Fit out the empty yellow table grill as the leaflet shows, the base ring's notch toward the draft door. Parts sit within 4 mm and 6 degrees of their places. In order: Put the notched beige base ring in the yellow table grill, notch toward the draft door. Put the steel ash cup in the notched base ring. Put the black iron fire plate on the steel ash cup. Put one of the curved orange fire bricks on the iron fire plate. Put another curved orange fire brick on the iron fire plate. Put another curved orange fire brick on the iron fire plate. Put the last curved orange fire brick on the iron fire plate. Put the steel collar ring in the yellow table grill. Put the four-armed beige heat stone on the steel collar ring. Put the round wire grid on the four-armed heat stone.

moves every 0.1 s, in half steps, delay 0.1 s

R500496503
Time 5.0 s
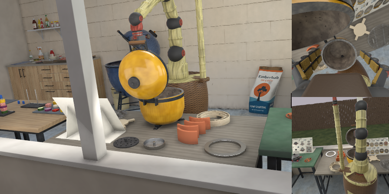C514 R486565700499600500432500573132e538458783

B499502500
B497506500
B494511500
B491517500
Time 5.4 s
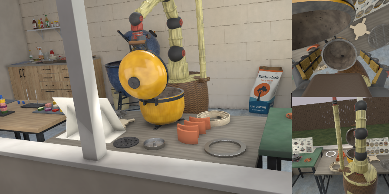C514 R488565699500600500432500573132e541458783

B488523500
B486528499
B483533499
B481537499
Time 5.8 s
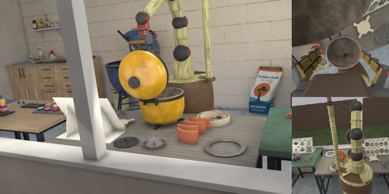C514 R500565695500600500432500573132e552458778

B479541500
B477544500
B475547499
B474550499
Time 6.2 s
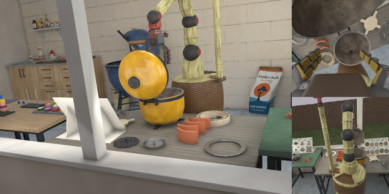C514 R519565688500600500432500574132e571458771

B474551499
R500498503 B474551500
B474551500
B474551499
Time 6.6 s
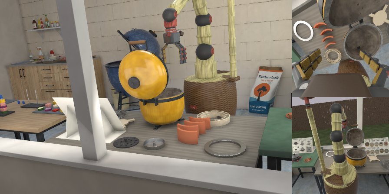C514 R541565680500600500432500574132e593458763

B475549499
B476547499
B477544500
B479540499
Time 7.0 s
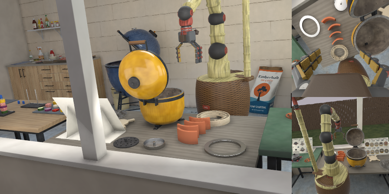C514 R561565672499600500433500574132e614458755

B481536499
B484532500
B486527500
B489521500
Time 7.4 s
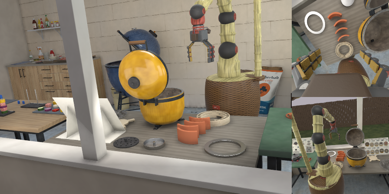C514 R575565667499600500433500574132e628458750

B492516500
B495510500
hold
hold
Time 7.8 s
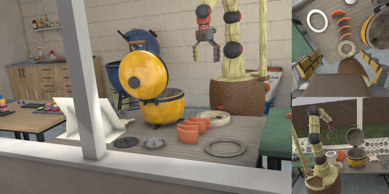C514 R580565665499600500433500574132e633458748

hold
R501508507500492500500
R503522511500480500500
R501542518500466500500
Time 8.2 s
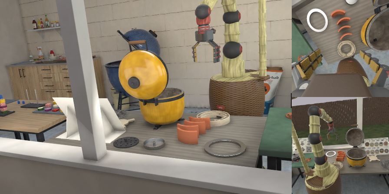C514 R580567666500600500428500569132e633458748

R497556525500454500460
R496570533500446500460
R496574533499440501460
R497578534500440500500
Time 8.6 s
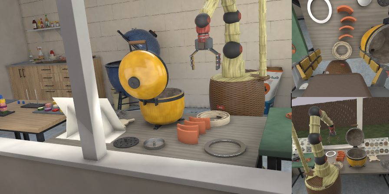C514 R579582671500600500407500538130e631460746

R497576534500440500460
R496576533499440499460
R496578533497438500460
R494578534499438501462
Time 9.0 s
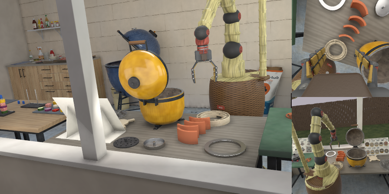C514 R578596677501600500400501500103e628462744

R496578535499438501500
R496578533500440500500
R496582533500440500500
R497584528499446501500
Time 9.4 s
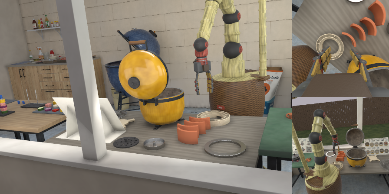C514 R577616684501600501412501452070e620468737

R499580524499456501500
R500562517499472501500
R500540508499488501500
R500518506
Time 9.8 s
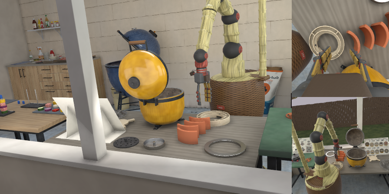C514 R577630687500600500425500434070e614473731

R500504503
R500498503500500500500
hold
hold
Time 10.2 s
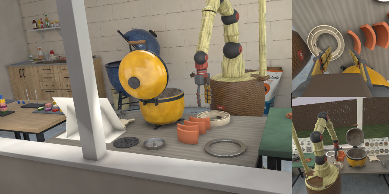C514 R577631687500600500425500433070e613474730

R500508503e496512496
R500524503e496528496
R501540504e496544493
R501546501e494548492
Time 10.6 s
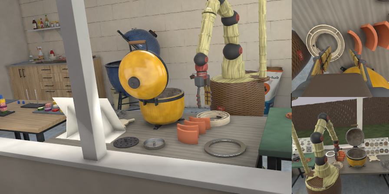C514 R577636687500600500425500434069e613479730

R501544501e494546492
R500534503e497540497
R500516503e504528504
R500502503
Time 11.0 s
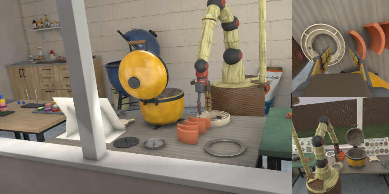C514 R577644687500600500425500434070e613486730

hold
hold
hold
R500514500
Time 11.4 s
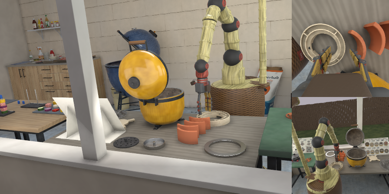C514 R577644687500600500425500434070e613487730

R500528500
R501542501
R500548500
R501554501
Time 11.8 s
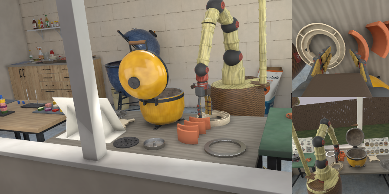C514 R577652687500600500425500434070e609491725

R501552501
R500544503
R501534504
R500518503
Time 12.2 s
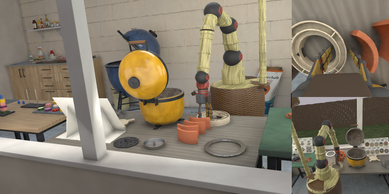C514 R577662686500600500425501434070e604498720

hold
hold
R500496503500500500460
R500498503500500500460
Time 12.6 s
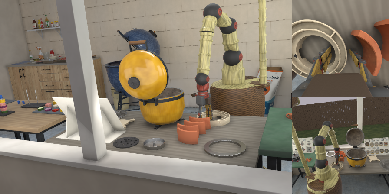C514 R577663686500600500425500434070e604499719

R500498503500500500460
hold
R501496501500500500460
R501496501500500500460
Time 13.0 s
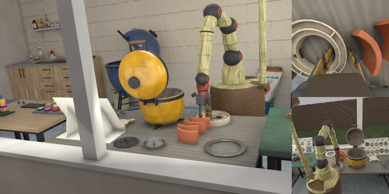C514 R577663686500600500425500434048e604498719

R500498503500500500460
R500498503500500500490
R500498503500500500490
R500498503500502500490
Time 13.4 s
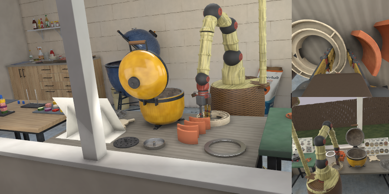C514 R577663686500600500426500433042e604499719

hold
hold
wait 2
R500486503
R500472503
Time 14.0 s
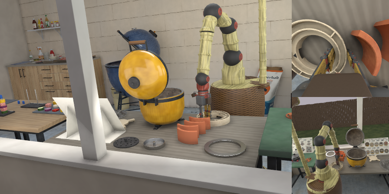C514 R577663686500600500426500433041e604499719

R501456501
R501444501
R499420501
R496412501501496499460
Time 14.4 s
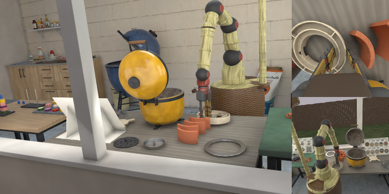C514 R577655686499600500425499434044e608494723

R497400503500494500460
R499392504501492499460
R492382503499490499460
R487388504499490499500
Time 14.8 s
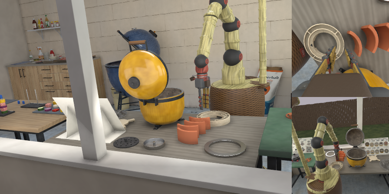C514 R576630687499600499429499430026e620480738

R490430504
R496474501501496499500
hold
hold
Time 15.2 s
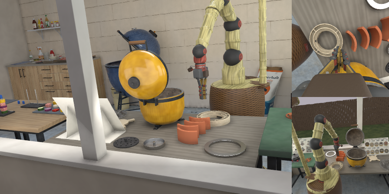C514 R575622687500600499431499427000e623478742

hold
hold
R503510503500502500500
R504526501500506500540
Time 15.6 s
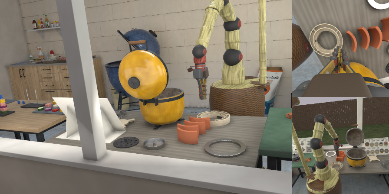C514 R575623687500600499431499428000e623478742

R507550501500508500540
R508566500500512500540
R510572501500510500540
R507566501500508500540
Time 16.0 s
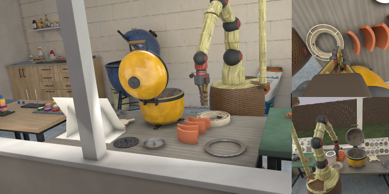C514 R576636686500600500426500433008e617483735

R503550503500504500540
R501534504499502501540
R501516504499500501540
R503504503500500500536
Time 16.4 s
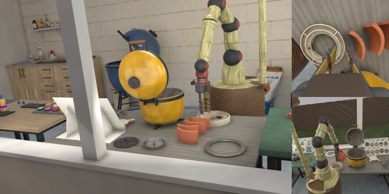C514 R577644687500600500425500434043e613487730

hold
hold
hold
hold
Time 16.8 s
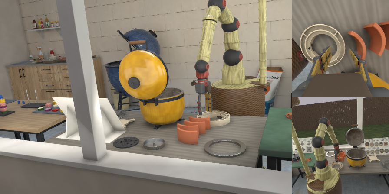C514 R577644686500600500425500434070e613487730

R500496506
R500494506
R500494506
hold
hold
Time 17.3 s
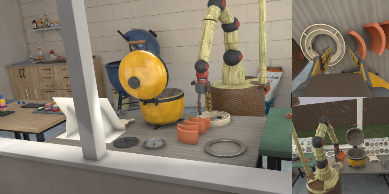C514 R577644687500600500425500434070e613487730

hold
R500512500
R500526500
R500542500
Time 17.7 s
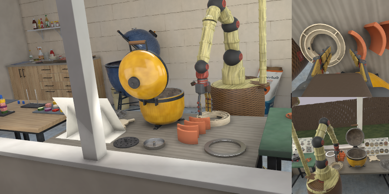C514 R577647687500600501425501434070e612488728

R499548499
R501552501
R500550503
R500544503
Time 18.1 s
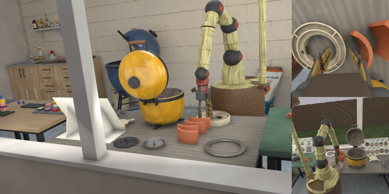C514 R577658686500600501425501434070e607495722

R500534503
R500516503
R501504504
hold
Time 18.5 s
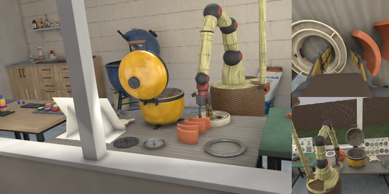C514 R577663686500600500425501434070e604498719

R500496503499500501460
R500496503499500501460
R501498501500500500460
hold
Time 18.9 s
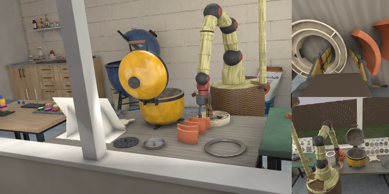C514 R577663686500600500425500434070e605498719

hold
R500496503499500499460
R500496503499500499460
R500496503500500500460
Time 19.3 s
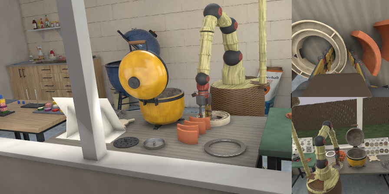C514 R577663686500600500425500434043e604498719

R500498503500500500460
R500498503500500500490
R500498503500502500490
R500498503500502500490
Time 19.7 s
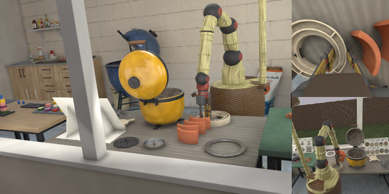C514 R577663686500600500425500434042e604498719

hold
hold
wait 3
R501486501
R501472501
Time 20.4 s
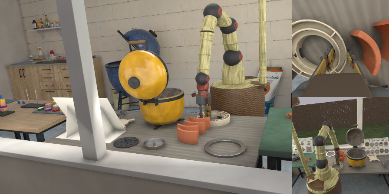C514 R577663686500600500425500434041e605498720

R501456501
R500444503
R499420504
R496404501
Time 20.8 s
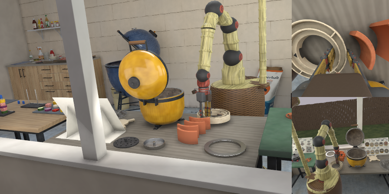C514 R577655686499600499425498434041e610491726

R493388501
R489384503504502499500
R480378503504502499500
R473380504506502497500
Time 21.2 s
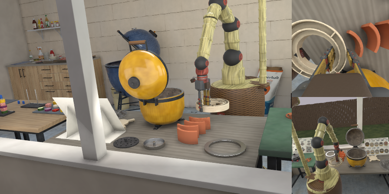C514 R575634687498600499424498435042e620481738

R462382504506500497500
R451386507506498500500
R436394510503496500500
R425406516501492499500
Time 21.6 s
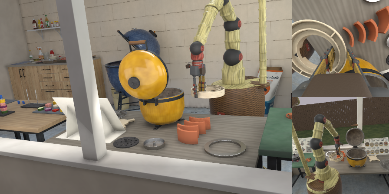C514 R567611688497600501425499434042e625475747

R411422521501488499500
R400436524501484499500
R394452527499480499500
R390458528499478499500
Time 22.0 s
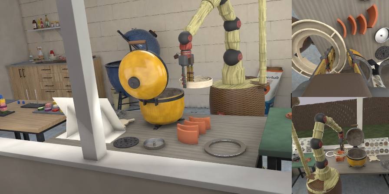C514 R548598692497600500432498427042e620475748

R390466531499478499500
R388470530499480501500
R390478531499480501500
R391484530500480500500
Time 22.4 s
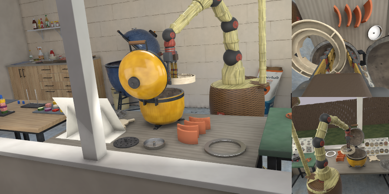C514 R528593697497600496444495417042e611477747

R405498527500480500500
R422518521500484500500
R452538514501492501500
R475546508503496500500
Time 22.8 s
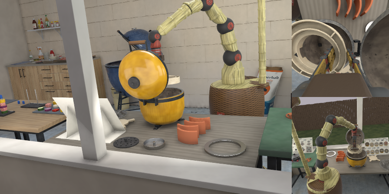C514 R507596702498600492457492410042e596483746

R494542503
R501526501
R503508500
R503498500
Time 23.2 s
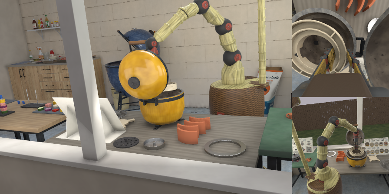C514 R505605703497600492458491410042e592486745

R503492500
R504490501507500499500
R504490501508500497500
hold
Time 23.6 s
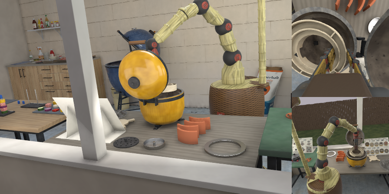C514 R504606703497600493458492410042e592486745

hold
hold
R504490501506500497500
R503496500
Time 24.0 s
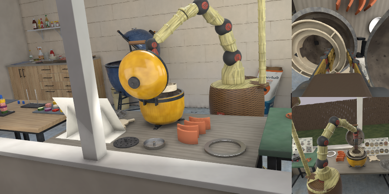C514 R505606703498600494458493409042e592486744

R504506499504498499500
R504522499504498501500
R506536500
R507546499506500500500
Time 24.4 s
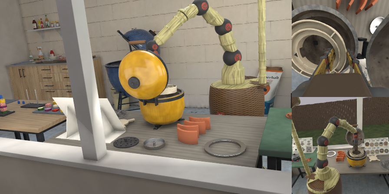C514 R505612703496600494459493409042e590488743

R504550499504500499500
R503550500
R503550500
R501548499
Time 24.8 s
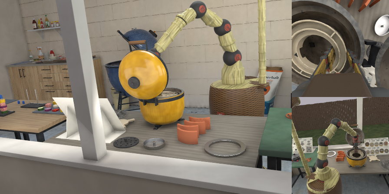C514 R505624702496600493459492409042e585493741

R503550497
R503548497
R503548497
R503540497
